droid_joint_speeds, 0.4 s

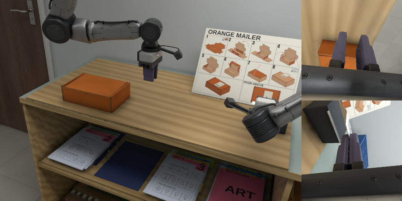R joints 11 53 -114 103 -79 -98 43, 160 -300 957, 98 1 -18, 18 0 98, 0. L joints 7 34 -69 125 19 -95 -16, 194 112 969, 0 0 -100, -100 -1 0, 20. Torso joints 607. Base. Camera -733 -303 1404, 81 36 -47, 41 -91 2

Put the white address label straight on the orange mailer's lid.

[0.00, 0.01, 0.00, 0.01, -0.01, 0.01, -0.01, 1.00, 0.00, 0.00, 0.00, 0.00, 0.00, 0.00, 0.00, 0.79, 0.000, 0.000, 0.000, 0.000]
